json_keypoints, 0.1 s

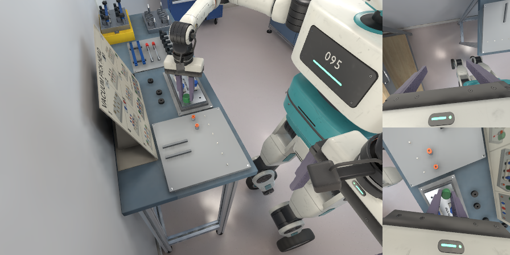R 417 -304 41, 0 0 -100, 87 -50 0, 29. L 340 275 250, 0 0 -100, 0 -100 0, 128. Base. Camera 568 323 653, -16 -60 -78, -95 30 -4
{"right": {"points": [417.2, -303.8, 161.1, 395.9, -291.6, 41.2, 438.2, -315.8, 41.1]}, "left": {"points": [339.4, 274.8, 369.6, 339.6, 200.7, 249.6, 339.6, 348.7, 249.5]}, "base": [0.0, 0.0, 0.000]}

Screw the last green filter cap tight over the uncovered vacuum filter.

{"right": {"points": [417.1, -303.7, 160.4, 389.2, -288.1, 40.5, 444.8, -319.3, 40.4]}, "left": {"points": [339.3, 274.6, 369.2, 339.5, 200.5, 249.3, 339.4, 348.5, 249.2]}, "base": [-0.2, 0.0, 0.000]}
